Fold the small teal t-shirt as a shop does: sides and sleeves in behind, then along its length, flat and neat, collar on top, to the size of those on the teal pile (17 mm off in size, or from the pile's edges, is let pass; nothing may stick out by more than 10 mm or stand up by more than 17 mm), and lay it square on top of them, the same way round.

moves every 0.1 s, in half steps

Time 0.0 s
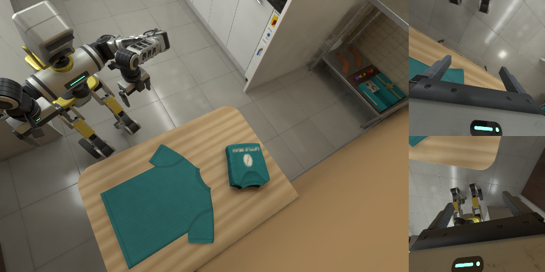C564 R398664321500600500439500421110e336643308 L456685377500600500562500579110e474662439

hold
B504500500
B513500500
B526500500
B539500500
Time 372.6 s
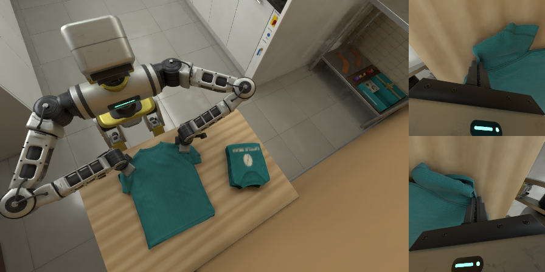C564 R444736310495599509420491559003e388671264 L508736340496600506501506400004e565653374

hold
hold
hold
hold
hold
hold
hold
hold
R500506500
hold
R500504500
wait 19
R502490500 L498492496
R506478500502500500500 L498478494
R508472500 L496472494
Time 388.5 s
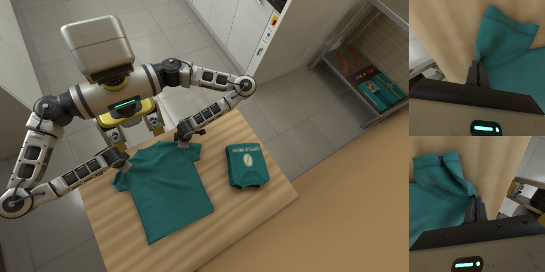C564 R440734313493599513420486558003e386671264 L507734344495600508500508400004e566652376

hold
hold
hold
R498488498502500502500 L502486500500500502500
R496476498504500504500 L504472500502500502500
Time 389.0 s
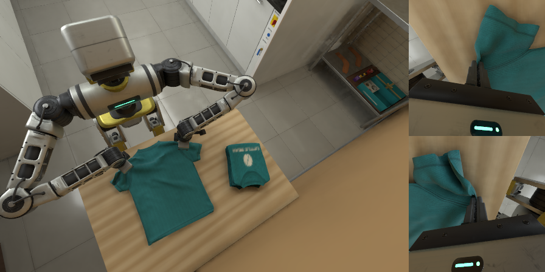C564 R440733313492599514420486558003e386670264 L507733344495599509500509400004e566652376

R498474498 L504472500504500502500e498480506
R498480498502500502500 L502480500
R498486498504500502500 L502484500502500502500
R498488498 L502488502
R498492498 L502492500
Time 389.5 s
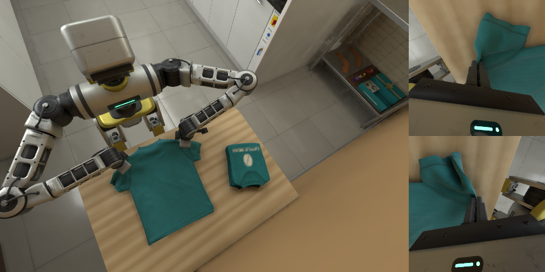C564 R440728313490598516421483558003e385668264 L508728344493599511500511401004e566648379

L502496500502500500500
R498504502 L500504502
R496510502 L498510504
R494516504 L498516506
R496518504 L498518506
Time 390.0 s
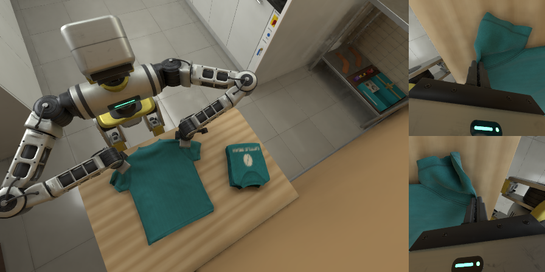C564 R439729313490598516421482558003e384669264 L508729345493599512500512401004e566649378

R498518504 L496518504
R500518504 L496518502
R500518504 L496518500
R502518504 L496518500
hold
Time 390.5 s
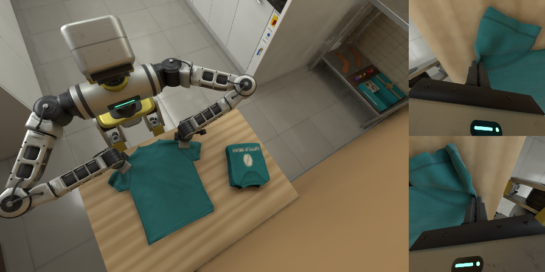C564 R439734314490598516421482558003e385672265 L507734346493599512500512401004e566652376

L500504500
hold
L500500500
hold
R500502500500500500510 L500500500500500500510
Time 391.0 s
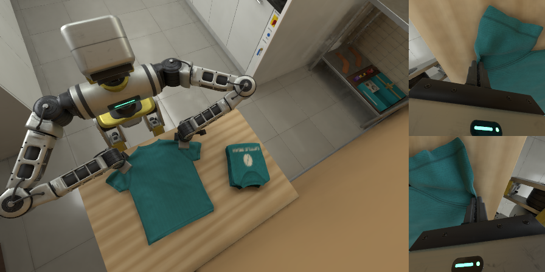C564 R439735314490598516421482558003e385672265 L507735345493599512500512401004e566652376

R498502502502500502500 L500500504502500502500
R494500504504500502509 L500500508504500504519
R492500506504500502500 L500500510504500504500
R492500506504500502504 L498500510504500504504
R492498504504500502500 L498498508506500502500
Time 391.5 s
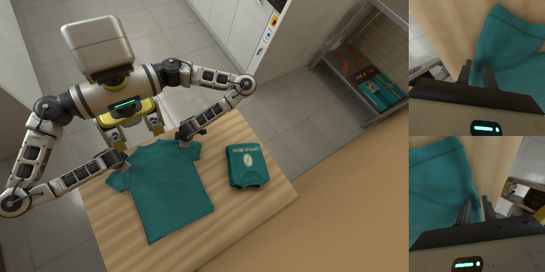C564 R437735316489597520421479558026e384672265 L506735348490598516500516401027e566653378

R494498504504500502500 L500498506506500502500
R492498506504500504500 L500498508506500504500
R492498506 L500498512504500504500
R492492506504500502500 L500494510504500504500
R494486504504500502500 L500486508506500502500
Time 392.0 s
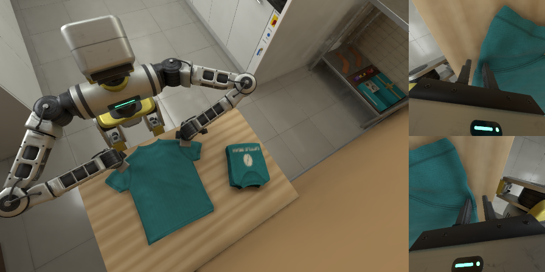C564 R435733317486596523421475557026e382672265 L506733350487597520499521402027e566653380

R498476500504500502500 L500474502506500502500e498482500
R502468498 L500468498504502504500
R504474494500494500500 L502476496500508502500
R510486486496488498500 L506488494496516500500
R519488471496484494500e508480496 L508490490494522500500
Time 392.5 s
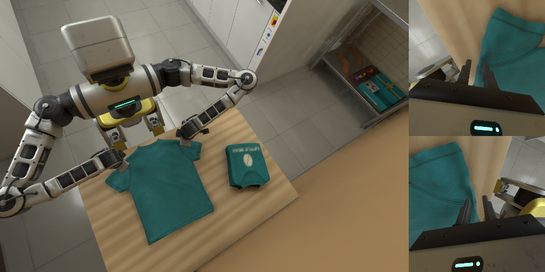C564 R436728315486596523419475553026e383669265 L507728350487597522493521403027e566649380

R527482461494482492500 L510486484494524502500
R533474451492482492500 L513480480494526502500
R536470445492482492503 L515478476492526500503
R540468439494480492500 L517476473492528500500
R544468435494480492500 L517474473492528502500
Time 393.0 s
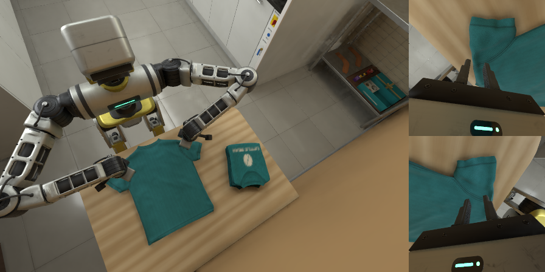C564 R446719300490599514408485537029e385662263 L511721343492598518466514407030e566646380

R544466433492480492500 L517472473492528502500
R544466435492480492500 L517472471490528500500
R542466439492480492500 L517476473492528500500
R540470443492480492500 L515478474492526502500
R535474449492482492500 L513480478492526502500
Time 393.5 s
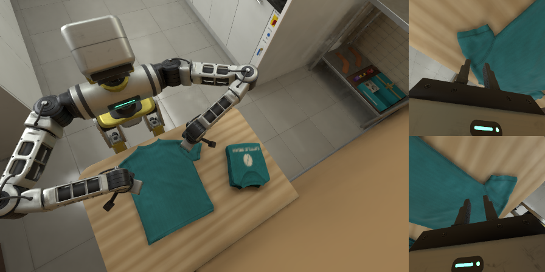C564 R457711284495600506402494521029e390658263 L515715336494599512444507417030e565644382

R529478457492482492500 L511482482492524500500e498488504
R521484469494484494500 L508488488494522500500
R513490480494486494500 L506492492494520500500
R508496490 L504496496496512500500
R502498498
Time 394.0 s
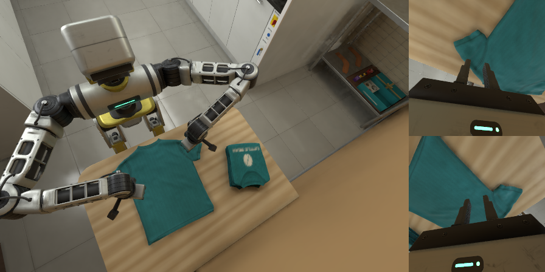C564 R462707276500600500400500508029e391656263 L517712333495600507429502429030e565643383

hold
R500500500500500500500
B499500501
B499500511
B500500528
B500500544
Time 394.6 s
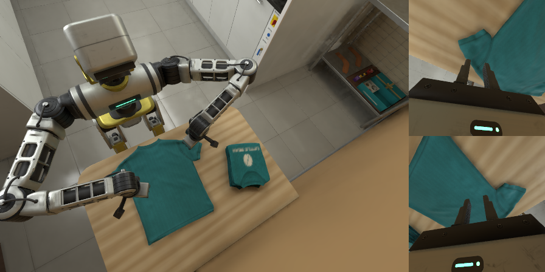C564 R468707278500600500400500503029e396656261 L520712338495600507434502425030e565643388

B500500554
R502500502 L500500502 B500500557
B500500550
R500500500 B500500536
R498500498 B500500517
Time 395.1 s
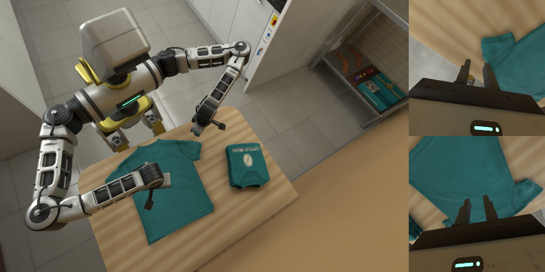C564 R485707285500600500401500485029e418656255 L525712353494600506448502415030e560643412

R496500498 L498500498
R498500498
hold
hold
R508504498498498500500 L500504500500504500500
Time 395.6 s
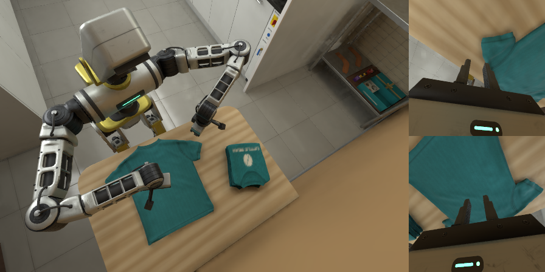C564 R485707285500600500401500485029e419656255 L525712352494600506448502415030e560643412

R518510493498496498500 L502508498500508500500
R534514491496494498500 L504510496498510500500
R548516489496494498500 L504512494498510498500
R562516484496494498500 L506514494498512498500
R571518480494492498500 L506514492498514500500
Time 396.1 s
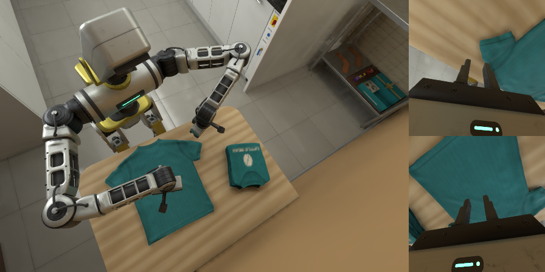C564 R495711282501600497402500480029e427657257 L526715351495600505440502420030e560644411

R579520480494492498500 L506514490498514500500
R585520480494492496500 L508516490498514498500
R589522477494492496500 L508516490498516498500
R591522475494492496500 L508516490498516498500
R589522477494490496500 L508518488496516498500
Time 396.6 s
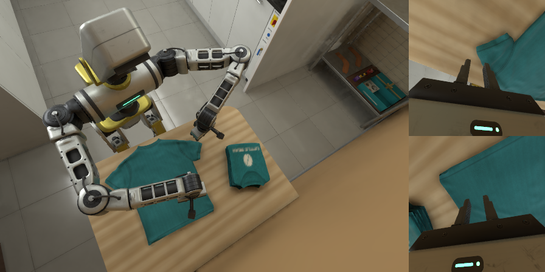C564 R521717275504600491404501472029e446660266 L528720348497600504428501431030e561646408

R585522478492490496500 L506518490496516500500
R581522480492490496500 L506516492498516500500
R573520480494490496500 L506516492498516498500
R562520482494492496500 L506518492498516498500
R550520487492492496500 L504516494498514498500
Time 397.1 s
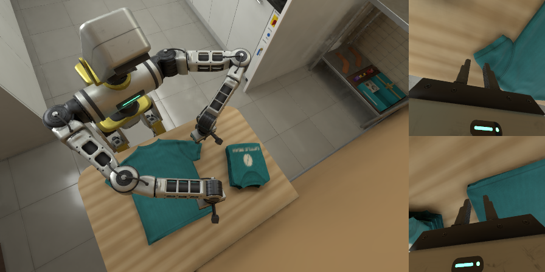C564 R541723270507599486407501463029e464663282 L529725346499600502418500443030e561648406

R534520491492492496500 L502514496498514498500
R520518493494492496497 L502514498498514500500
R508516496496492496500 L500514498498512500500
R504516500496494496500 L500512500498510498500
R502514498496494498500 L500510500498510498500
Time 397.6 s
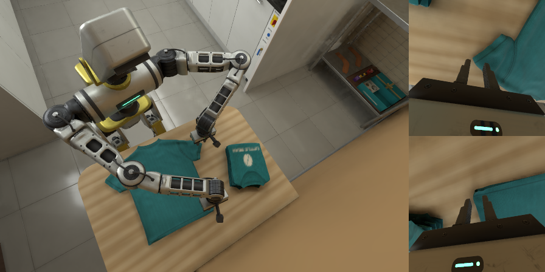C564 R544728269510598482410502457026e467666287 L530728345500600501412500452030e562650405

R500510500496496498500 L500508500498508500500
R500506500498498498500 L500504500500506500500
L500502500
L500500500500500500500
hold
L500500500
hold
R500498498
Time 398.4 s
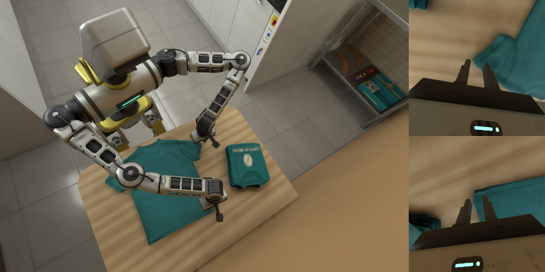C564 R544729268512597481411502455026e467666286 L530729345500600500410500456030e562650405

hold
hold
hold
R502506498 L500506500
R502514498 L500514502e500500496
R502520502 L502520502
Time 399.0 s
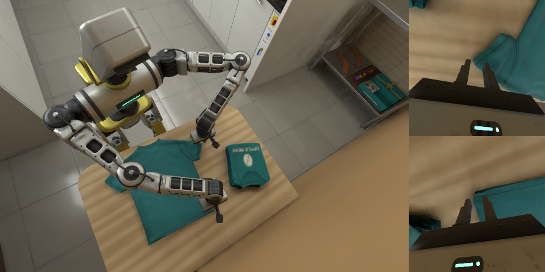C564 R545730268512597481410502455026e467667287 L530731346500600500410500456030e562650405

R502522502 L502520500
R504520500 L502520502
R502516500 L502516502
R500508500
L500502500
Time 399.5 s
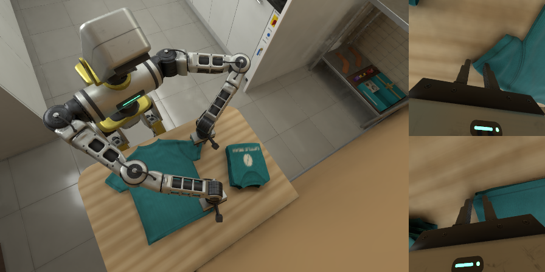C564 R545735268512597481411502455026e468669289 L530735346500600500410500456030e562652404

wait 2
R500502500
R500504500 L500504500
R502506500 L500506500
R502506498 L500506500
R500506500 L500506500
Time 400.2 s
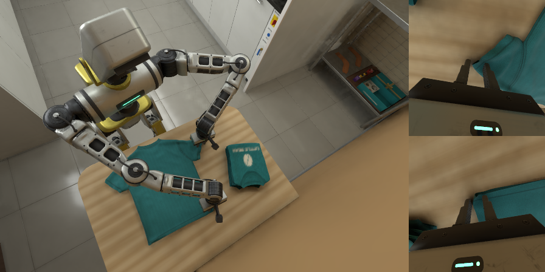C564 R545736268512597481411502455026e469670290 L530736346500600500410500456030e562653404

R500508498 L500506500
L500506500
L500508500
hold
hold
R500508498500500500497 L500508500500500500496
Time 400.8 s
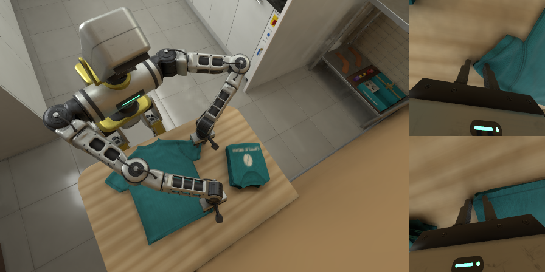C564 R545736268512597480411502455026e469670290 L530737346500600500410500456029e562653404

R498508498 L496506498
R496508496500500500495 L496506498502498500495
R496508496 L496506498
R496508496500500500497 L496506498502500500496
R494508496 L494506498
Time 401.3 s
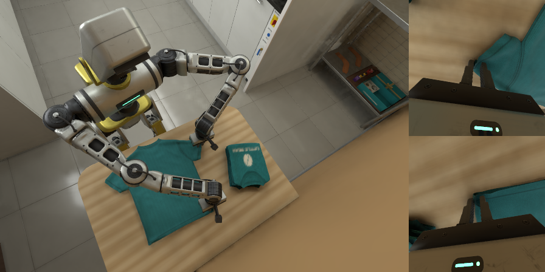C564 R545736267512597480411501455015e468670289 L529737345500600500411500455016e562653403

R496508496502500500497 L494506498500500500497
R496508496 L494506498
R496508496500500502497 L496506498500500500497
R494508496 L494506498
R496508496500500500495 L496506500502502500495
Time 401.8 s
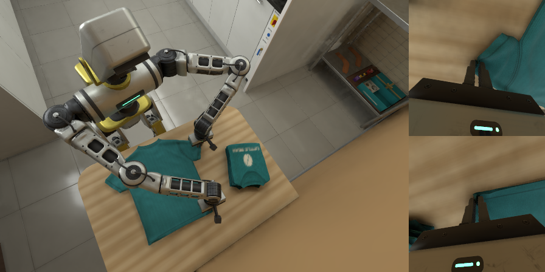C564 R544736267511597480411501455008e467670288 L528737345500600499411500455009e562653402

R494508496 L496506500
R496508496
L498506500500500502500
hold
hold
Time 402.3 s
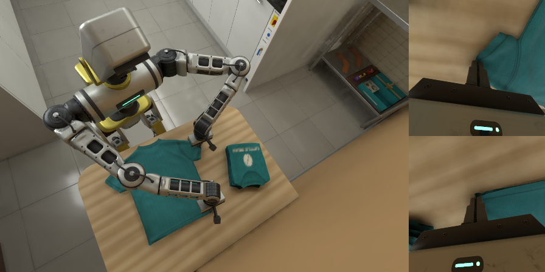C564 R543736267512597481411502455002e467670286 L528737344500600500410500455003e562653401

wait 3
R498504498 L498496500502500500500
R496498498 L496486500
R496494496502502500500 L496476498502500500500
R498490496 L494472498
R498486498502500498500 L492472496
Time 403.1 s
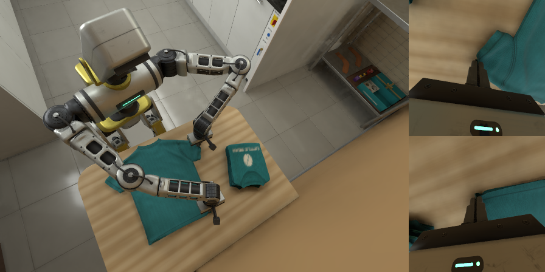C564 R543735266512598481410502456002e466669285 L527733344500600501411501455003e562651401

R496486498 L490472494502500498500
R494486496500500498500 L488470492
R494486498 L484470492
R492488496502500498500 L480470491500500498500
R492488496 L478470489
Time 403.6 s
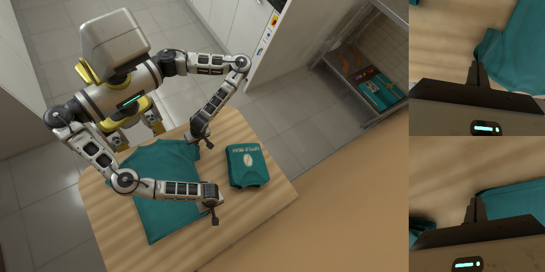C564 R541731266513597482411504455002e463667281 L523724342502600502411503455003e561647398

R490488494502500498500 L474470485502500498500
R490488494 L470472485
R488488492502500498500 L465474483e489476462
R486488492502500496500 L463476481
R484490492 L459478479502500498500
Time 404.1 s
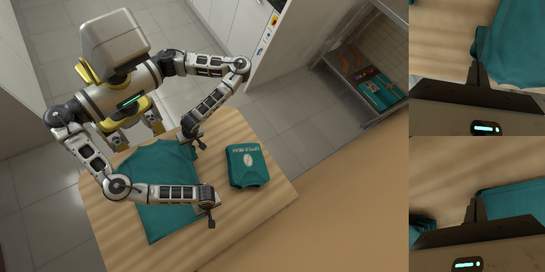C564 R538727264516597483411507456002e458665275 L514716338503600502411504455003e559642388

R484492492502500498500 L457480477
R484492490502500498500 L455482477
R482494491 L453486477500500498500
R482496491502500498500 L451490475
R480498491 L449494473502500498500
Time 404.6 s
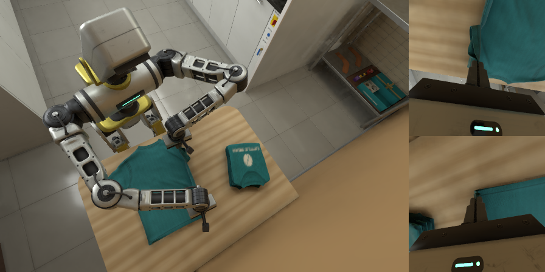C564 R534726262517597484411509456002e452664270 L503712332505600503411506455003e553638374

R480498491502500498500 L449498473
R482500491 L449502475
R482502491502500496500 L451506475500500498500
R482504491 L453508475
R482504491 L453512477502500498500
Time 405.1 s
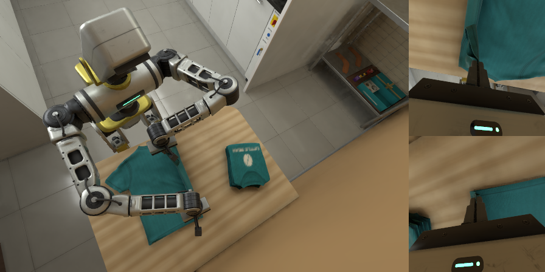C564 R528726259520597486411512456002e445664265 L487712324507600505411508455003e543638358

R484506492502500498500 L457514479
R484508492 L459518479
R486510492502500498500 L461520479500500498500
R488510492502500498500 L465522483
R488510494 L470524485
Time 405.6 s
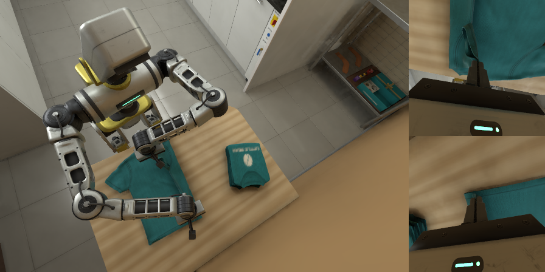C564 R524728257522597487411514456002e440665263 L476717319509599506411511455003e533642347

R490510494500500498500 L474526487500500498500
R490510494500500498500 L476526487e469506477
R492512496502500498500 L480526489e473510481
R494512498502500498500 L484526490502500498500
R496510498502500498500 L486528492
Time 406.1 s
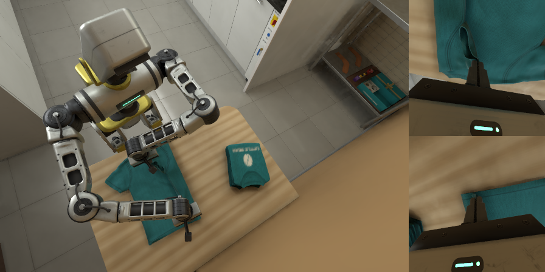C564 R521731256523596488412516456002e437667261 L470725316510599507411512455003e525645341

R496510496 L488526494
R496510498500500498500 L492524496
R496510498500500498500 L496524498500500498500
R498510500502500498500 L496522498
R500510500 L496520500
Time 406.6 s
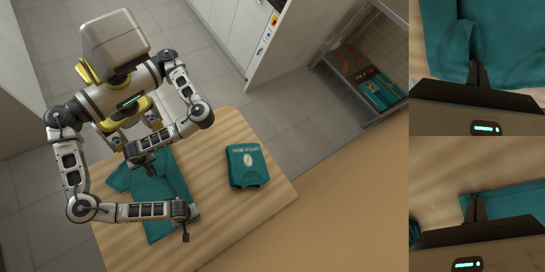C564 R520733255525596489412518456002e435669261 L468731315512599507411514456003e522649339

L500512500
hold
hold
L500500500
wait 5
R498500498502500496500 L498500498502500496500
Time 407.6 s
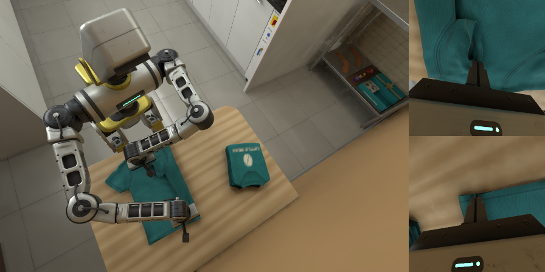C564 R520734255526596489412519456002e435669261 L468733315512599507412514455003e522650339

R496500498504500492500 L494500498504502494500
R494500498504500490500 L494500496504502494500
R494500498504500490500 L494500496504500494500
R496500498506500492500 L494500498504500494500
R496500496506500492500 L494500498504500494500
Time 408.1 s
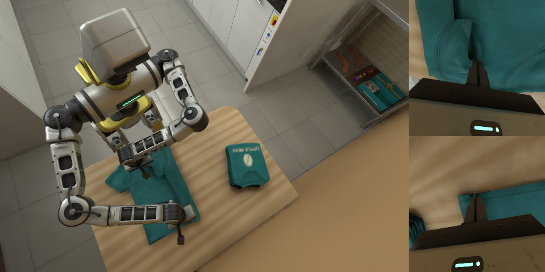C564 R519734254534594493414528457002e430670259 L466733314518598511412521457003e517651336

R494500496504500492500 L494500496504500494500
R494500498504500494500 L494500496504500494500
R496500498504500496500
R500500500
hold
hold
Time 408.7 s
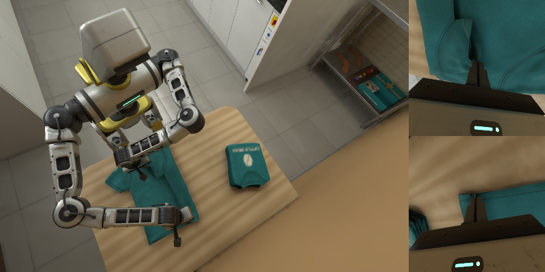C564 R518734254538593496415533458002e426672258 L465733313521597513413525457003e513651335

R496502498498500500510 L496502498500500500510
R492504496498500502519 L492504496498500502519
R490504496492500512500 L490502496492500510500
R490502494487500524511 L492500496489500518511
R492500494483500529500 L492500494487500520500
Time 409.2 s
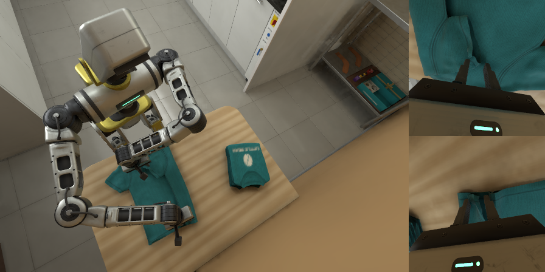C564 R516734253529595491413522456032e429670259 L463733312514599508411516456033e516651336

R490500494483500529500 L490500494489500520500
R488496494487500522500 L488500492491500518500
R486492492490500516500 L486500492492500512500
R484494490 L484500492496500506500
R484498490 L484500492
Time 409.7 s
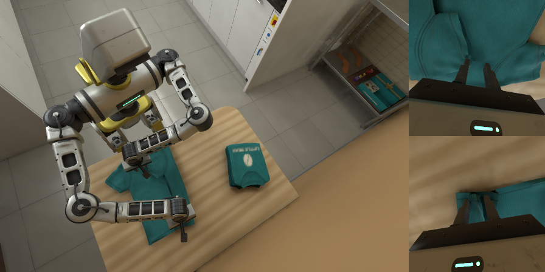C564 R512733251511597480411501455032e435666260 L460733311500600500410500456033e521653338

R482500491 L484500492
R484498492 L484498492
R488488494 L488488494
R492476496 L492478496
R498466498 L498466498
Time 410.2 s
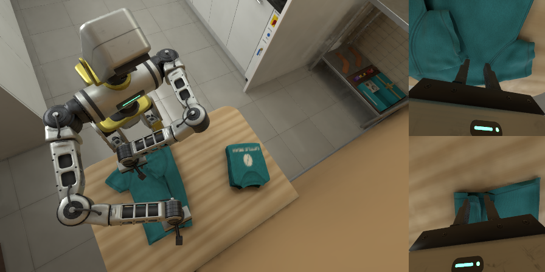C564 R509731249512597480411502455032e431665259 L456731309500600500410500456033e518652337

R500462500 L500462500
R500474500 L500474500
hold
hold
hold
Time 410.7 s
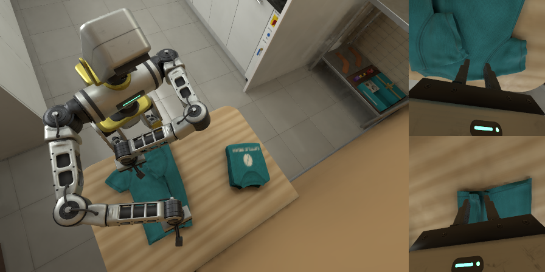C564 R509725249512597480411502455032e431662258 L456725309500600500410500456033e519649337

R506504508504500504490 L510492502
R514508514506500506483 L520484503
R516508516506500504500 L524480503
R512508514506500504497 L524478501
R510510510506500504500 L522478501
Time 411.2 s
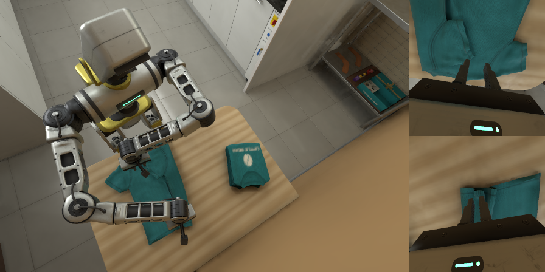C564 R511727252508599485411500455012e436663260 L461721309500600500410500456033e523647340

R508512506506500502500 L522480503
R504510504504500502500 L524480503
R502510504504500502500 L522480501
R502512504504500502500 L522480501
R502514502504500502500 L522480503
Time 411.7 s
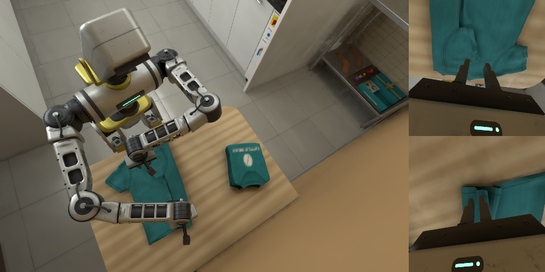C564 R513731254506599490411501455012e438665262 L468715310500600500410500456033e528644344

R500514502504500502500 L522480503
R500514502502500502500 L524480501
R500516500 L522480501
R500516500502500502500 L522482503
R500510500 L512490502
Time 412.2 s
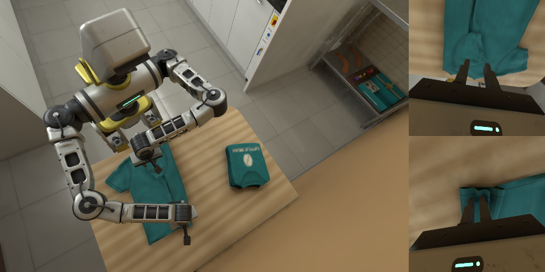C564 R513735254504600493411500455012e440668263 L474710311500600500410500456033e533641348

R502502500500500500500 L504496500
R500500500
hold
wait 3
R500502500
R500504500
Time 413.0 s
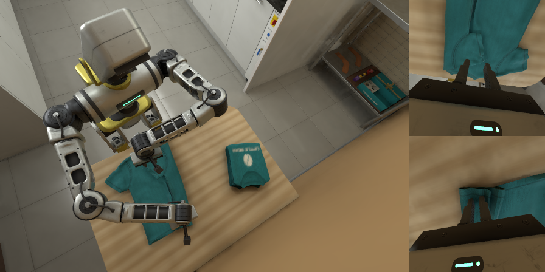C564 R513735254504600492411500455012e440668263 L474710310500600500410500456033e533641348

R502504500
R506504502
R510504504
R512504506
R512504506
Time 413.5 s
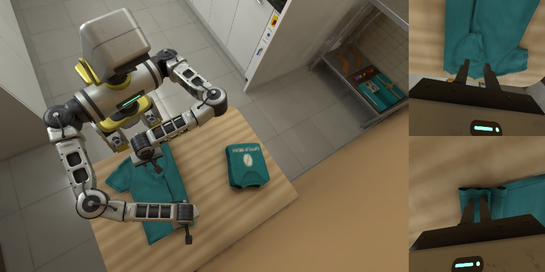C564 R515736255504600492411500455012e442668264 L474710310500600500410500456033e533641348

R510504506
R510504506
R512504506
R512504506
R512504508
